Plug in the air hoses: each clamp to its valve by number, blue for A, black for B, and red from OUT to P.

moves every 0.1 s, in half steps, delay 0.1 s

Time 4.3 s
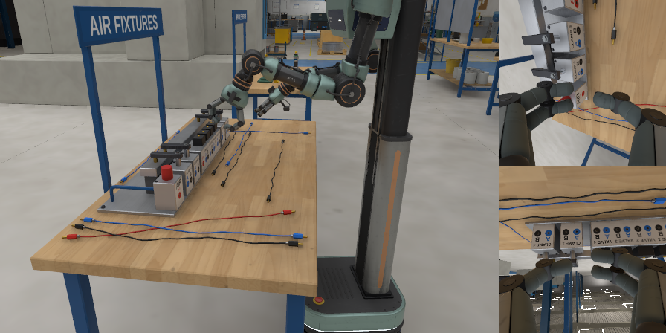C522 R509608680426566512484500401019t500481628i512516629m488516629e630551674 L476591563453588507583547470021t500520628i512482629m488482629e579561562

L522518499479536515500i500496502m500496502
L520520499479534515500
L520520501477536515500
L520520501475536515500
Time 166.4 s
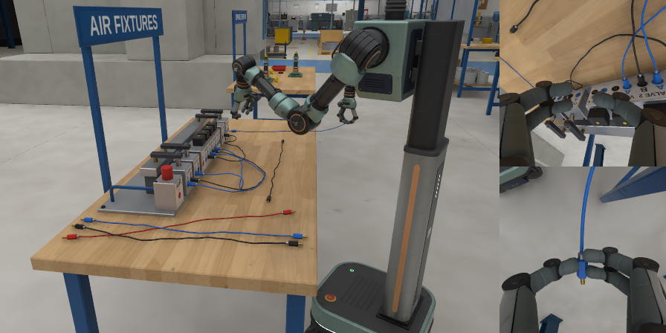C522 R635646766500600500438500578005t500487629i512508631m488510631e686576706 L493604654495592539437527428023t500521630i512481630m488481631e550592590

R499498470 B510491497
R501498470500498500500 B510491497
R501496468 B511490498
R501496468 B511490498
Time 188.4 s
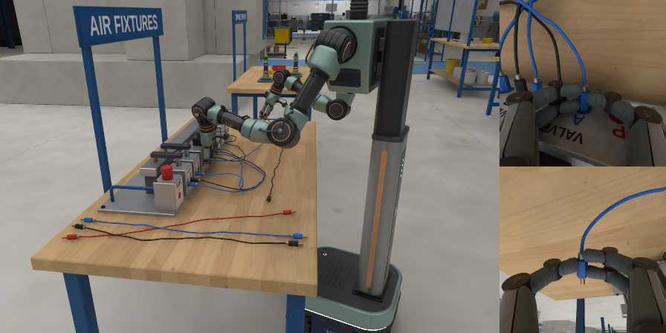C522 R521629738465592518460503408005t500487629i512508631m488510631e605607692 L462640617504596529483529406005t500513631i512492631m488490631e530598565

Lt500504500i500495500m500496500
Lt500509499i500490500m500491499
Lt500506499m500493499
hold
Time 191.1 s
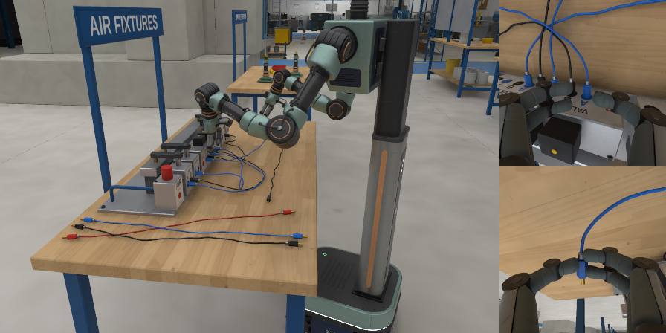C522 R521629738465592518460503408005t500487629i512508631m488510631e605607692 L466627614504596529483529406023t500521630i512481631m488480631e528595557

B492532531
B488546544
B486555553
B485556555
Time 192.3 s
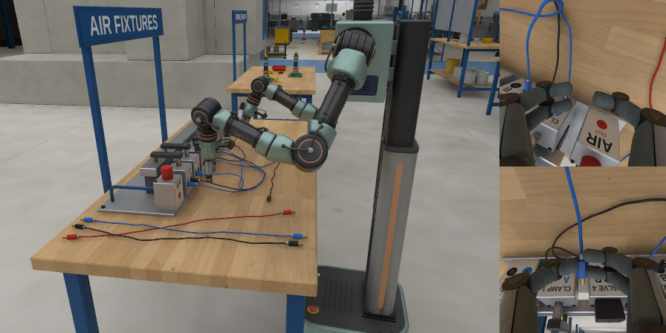C522 R490630679462592508484502401005t500487629i512508631m488510631e583607653 L467626544497596529506529405023t500521630i512480631m488480630e541595504

hold
hold
hold
hold
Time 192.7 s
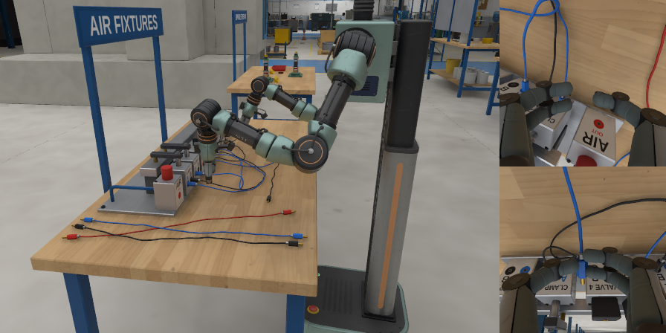C522 R490629677462592509484503401005t500487630i512508631m488510631e583607652 L467627542497596529506530405023t500521630i512480631m488480630e541595503

hold
hold
R498498506502500494500
R495498514505500484500
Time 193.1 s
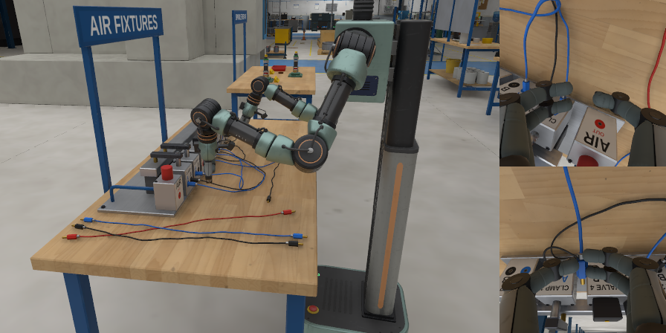C522 R490629677462592509484503401005t500487630i512508631m488510631e583607652 L467627543497596529506529405023t500521630i512480631m488480630e541595503

R487500526509502472500
R481502535513504464500
R479502539515506459500
R479506537515506459500
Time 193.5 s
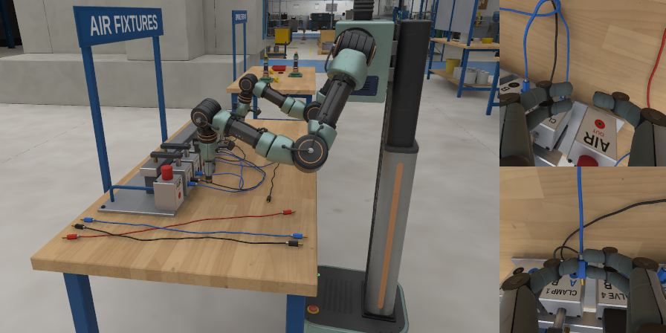C522 R487630683482597516484513402005t500487630i512508631m488510631e572603654 L467627543497596529506529405023t500521630i512480631m488480630e541595503

R483516531513506468500
R485528521507504480500
R488538512504502490500
R490538506
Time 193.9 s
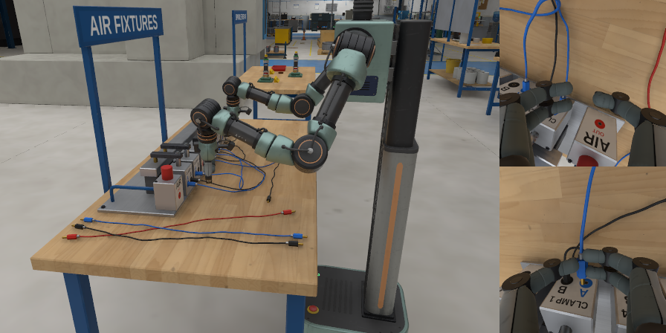C522 R484635689504597523484524404005t500487630i512508631m488510631e558595657 L467627543497596529506529405023t500521630i512480631m488480630e541595503

R494530502
R496516502
R498506502
hold
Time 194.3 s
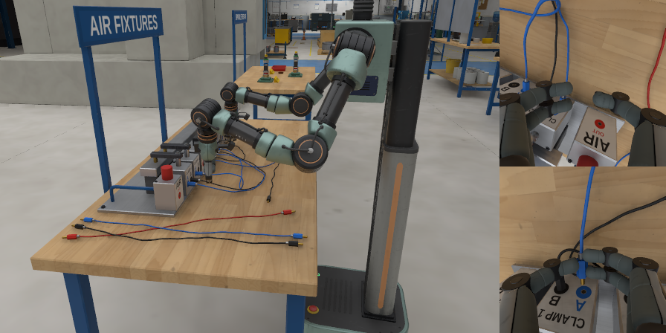C522 R482640689504597524484524404005t500487630i512508631m488510631e557594658 L467627543497596529506529405023t500521630i512480631m488480630e541595503

R502498500
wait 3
R500498502
R496498502
R490500504
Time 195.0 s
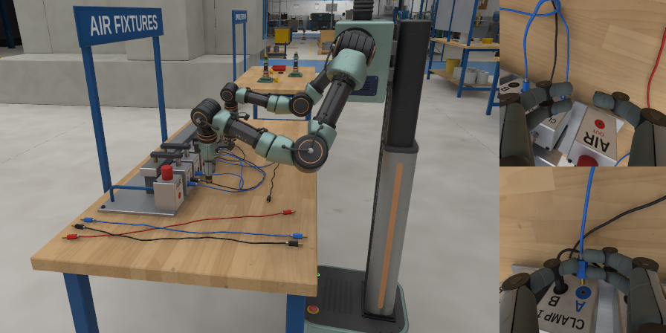C522 R482641689504597524484524404005t500487630i512508631m488510631e557594658 L467627543497596529506529405023t500521630i512480631m488480630e541595503

R486500504
R484500505
R484498503
R482498503
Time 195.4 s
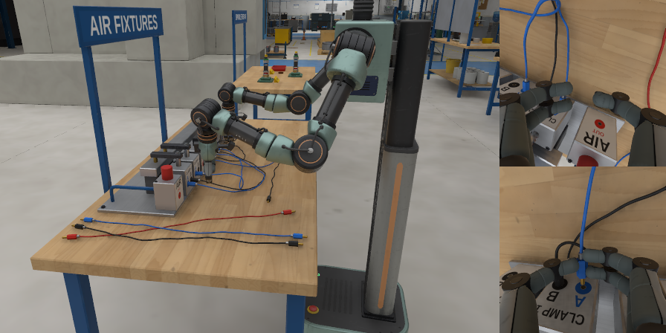C522 R479641690504597524484524404005t500487630i512508631m488510631e554591659 L467627543497596529506529405023t500521630i512480631m488480630e541595503

R480496505
R478496505
R470496507
R464494507
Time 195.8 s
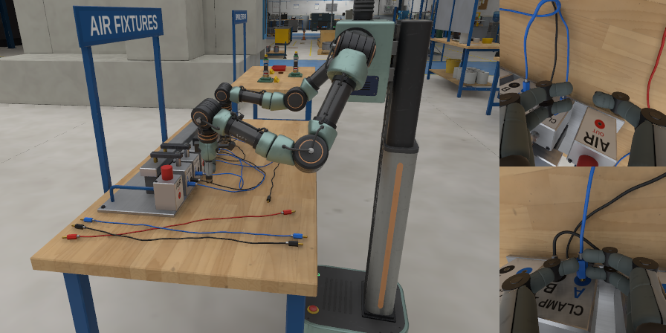C522 R476641690505597524484524404005t500487629i512508631m488510631e550588660 L467627543497596529506529405023t500521630i512480631m488480630e541595503

R458492509i500481485m500478485
R460492509
R458492509
hold
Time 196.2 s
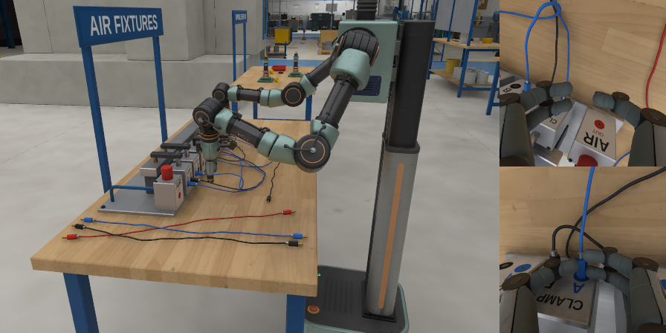C522 R474641691506597524485524404005t500487629i512508631m488510630e547584661 L468626543497595529505530405023t500521630i512480631m488480630e541595504

hold
hold
R472494507
R484494505
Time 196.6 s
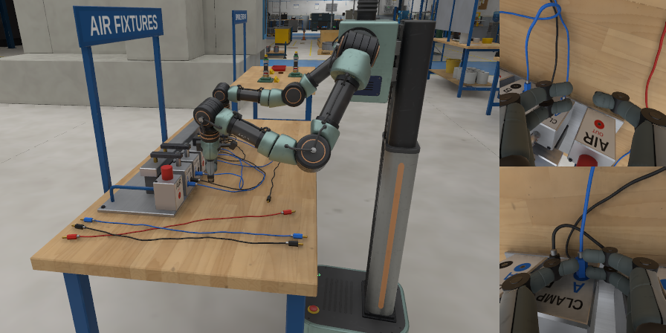C522 R474641691505597524485524404005t500487629i512508630m488510630e547584661 L468626542497596529505530405023t500521630i512480631m488480630e541595504

R496496502
R506498500
R506498500
R506498498
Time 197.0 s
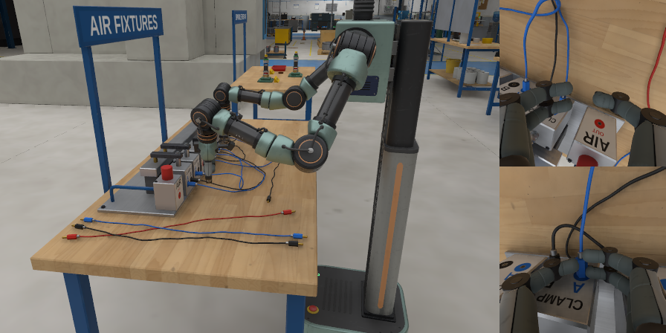C522 R474641691503597524485524404005t500487630i512508630m488510631e550588660 L466627543497596529506529405023t500521630i512480631m488480630e541595503

hold
hold
hold
R506498500
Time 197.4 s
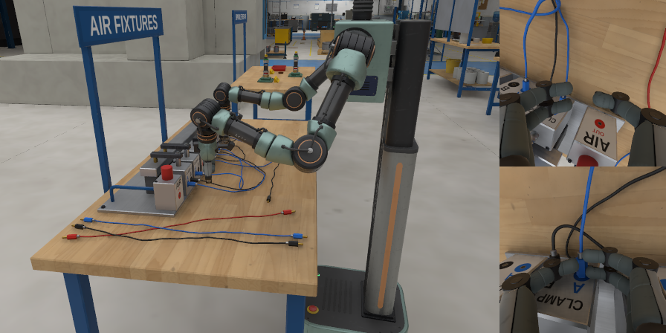C522 R474641691503597524484524404005t500487630i512508630m488510631e550588660 L466627543497596529506529405023t500521630i512480631m488480630e541595503

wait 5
R506498500
hold
Rt500522482i500483488m500480487
Rt500511493i500492495m500490495 L498498492
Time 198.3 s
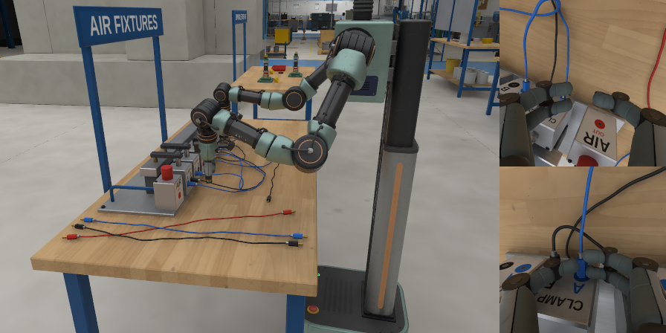C522 R474641691504597524484524404005t500487630i512508630m488510631e550588660 L467627543497596529506529405023t500521630i512480631m488480630e541595503

Rt500499500i500500501m500499500 L493500478498500500500
Rt500498500i500502500m500502500 L482504457494502500500
R504500502t500497500i500503500m500503500 L472508437492502500500
R502500502t500496500i500505500m500504500 L465510425492504500500
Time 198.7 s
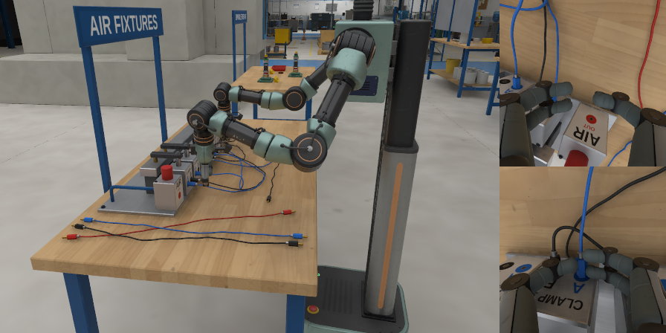C522 R474641691504597524484524404007t500486630i512508631m488511631e550588660 L464628536497596527505527404023t500521630i512480631m488480630e540593501

Rt500492500i500510500m500510500 L461510417490504500500
R500492500i500509500m500508500 L459510413488504500500
R500486498t500497500m500505500 L461508413488502500500
R502472494 L461508413490502500500
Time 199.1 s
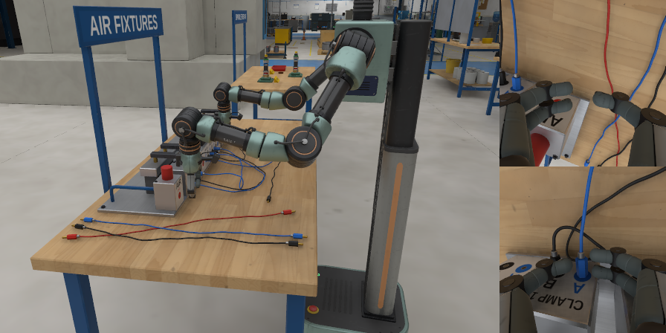C522 R474640691504597524484524404023t500478630i512517631m488519631e550588660 L455630519499598520502520402023t500521630i512480631m488480630e535587497

R506460492 L461510415490504500500
R514448492500500502500 L463510419490504500500
R520440491502498504500 L463508423488502500500
R522426493504496510500 L472506437490502500500
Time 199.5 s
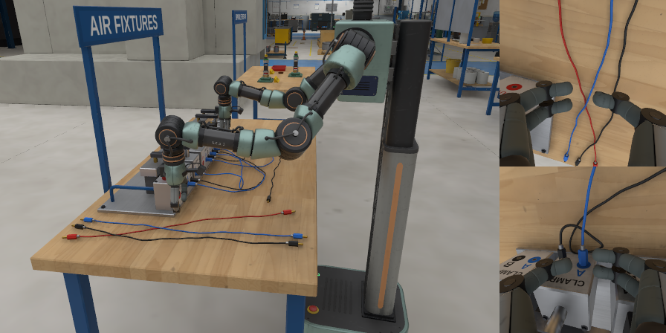C522 R475632689503597524484524404023t500479630i512519631m488520631e550588658 L447633501500599514500514401023t500521630i512480631m488480630e528582497

R520414495505496518500 L483504459494502500500
R516408499507494526500 L491500478
R510408502509492530500 L498498492
R506424500509492526500 L502496500498500500500
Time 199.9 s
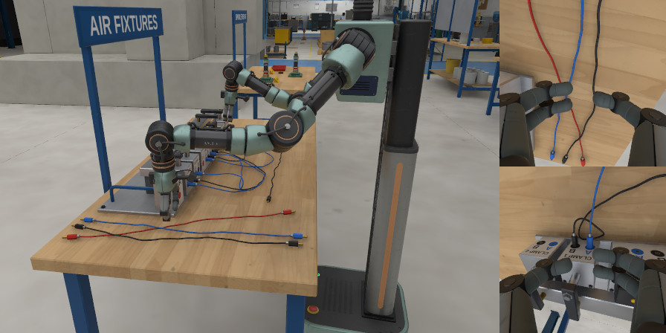C522 R478614688487595528484526405023t500479630i512519631m488520631e555592655 L443634492500599511499511401023t500521630i512480631m488480630e522577499

R504444500507494518500
R502470502502498510500
hold
hold
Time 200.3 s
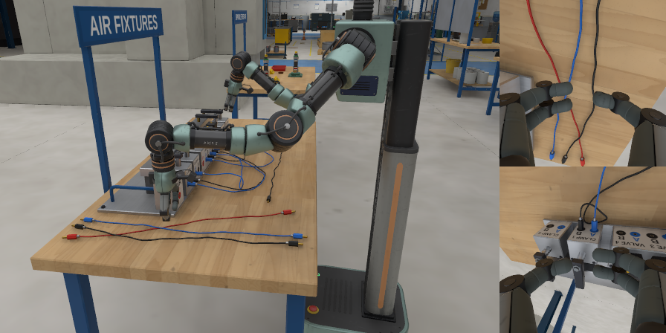C522 R478604688475592531484528405023t500479630i512519631m488520631e557594652 L443634492500599510499510401023t500521630i512480631m488480630e522577499

hold
hold
B503504498
B509512492
B517523483
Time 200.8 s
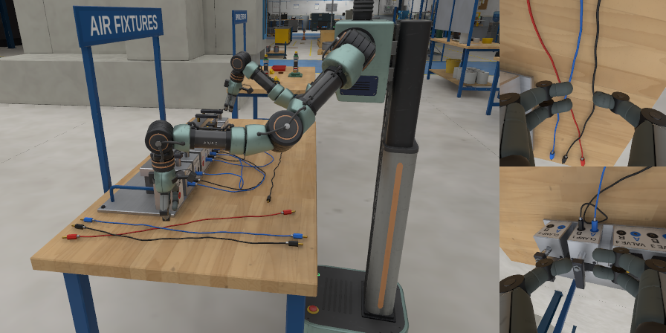C522 R478604688475592531484528405023t500479630i512519631m488520631e557594652 L443634493500599510499510401023t500521630i512480631m488480630e521577499

B525534476
B532542470
R496498494502500500500 B537547466
B540550463
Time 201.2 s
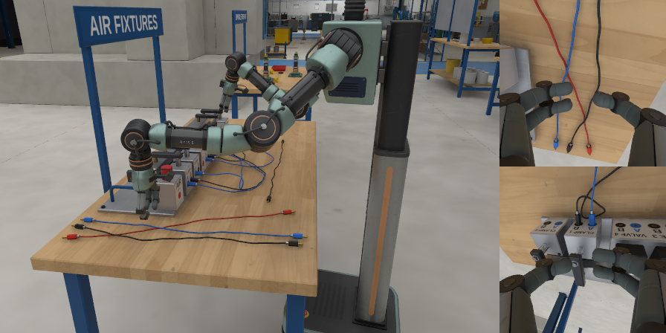C522 R472604687477592532478527406023t500479630i512519631m488520631e548594646 L424634494501600510493510401023t500521630i512480631m488480630e503577495

B540551464
B538549465
B534544468
R506498502 B528536473
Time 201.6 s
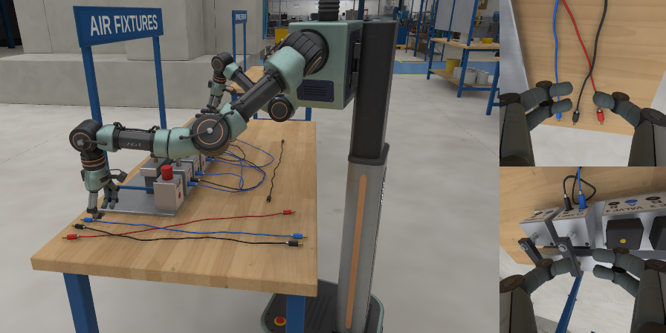C522 R461604684481592535468528409023t500479630i512519631m488520631e533594635 L393634497502599510482510402023t500521630i512480631m488480630e472577491

B521527480
L510492504 B514518487
hold
hold
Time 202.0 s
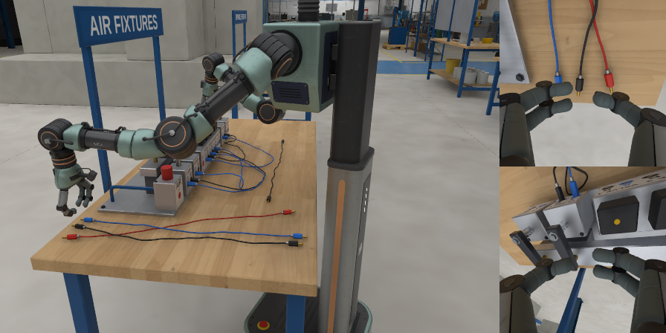C522 R454604684483592536463528412023t500479630i512519631m488520631e524594631 L375635502503599510476510403023t500521630i512480631m488480630e454577490

hold
hold
hold
hold
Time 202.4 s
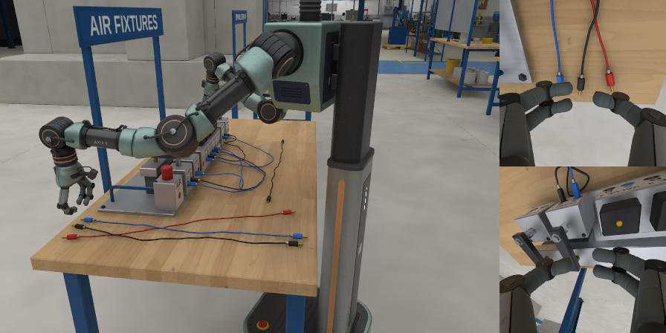C522 R456604684483592536463528412023t500479630i512519631m488520631e524594631 L376634502502599510476510403023t500521630i512480631m488480630e454577490

hold
hold
hold
hold
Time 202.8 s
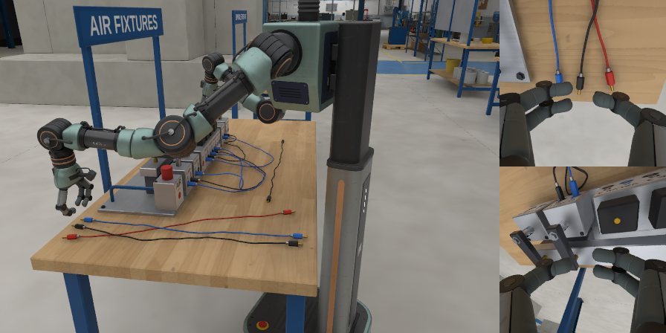C522 R455604684483592536463528412023t500479630i512519631m488520631e523594631 L375634502503599510476510403023t500521630i512480631m488480630e453577490

hold
L500508504500502500500
L500518506500506500500
L500534510500510500500
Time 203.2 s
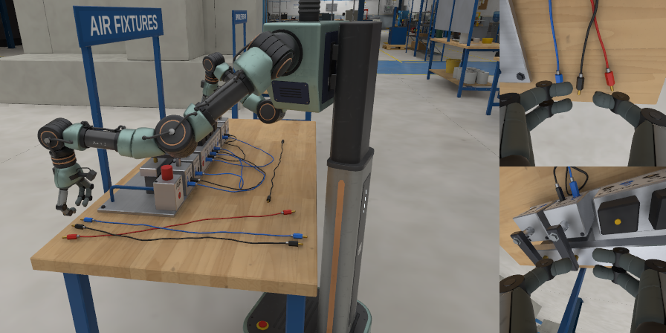C522 R455604684483592536463528412023t500479630i512519631m488520631e523594631 L375635502503599510476510404023t500521630i512480631m488480630e453577490

L498546512500514502500
L500552512500512502500
L500550508500508500500
L502542504
